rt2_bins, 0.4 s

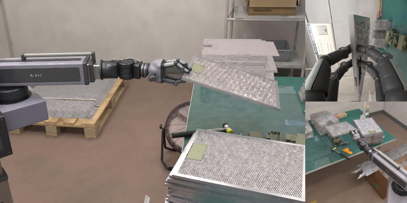R 606 -478 339, 65 -76 0, 0 0 -100, 2, tips 19 -10 147, 18 8 145, -18 8 146, -18 -9 148. Camera -289 -1531 872, 51 74 -43, 81 -58 -3

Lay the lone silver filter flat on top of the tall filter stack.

0 78 73 128 128 127 123 255 128 128 128 128 128 128 128 128 128 128 128 128
